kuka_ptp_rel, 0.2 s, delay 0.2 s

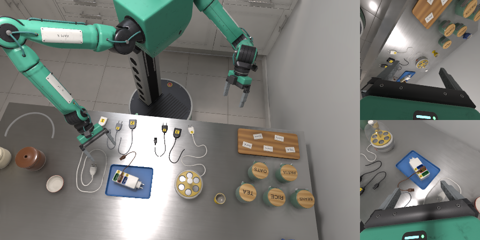R joints 33 128 -89 128 -44 -8 -45, 288 -622 178, 64 -11 -76, -5 -99 9, 110. L joints 55 11 -42 106 -126 96 131, 591 -52 303, 29 -51 -81, 84 -27 47, 110. Torso joints 739. Camera 753 -627 1231, -27 32 -91, 74 68 2

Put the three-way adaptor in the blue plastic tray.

R: PTP_REL {A1 -0.11, A2 -0.05, A3 0.05, A4 0.03, A5 0.07, A6 -0.11, A7 -0.05}
L: PTP_REL {A1 -0.06, A2 0.04, A3 0.01, A4 -0.01, A5 0.00, A6 -0.06, A7 -0.06}
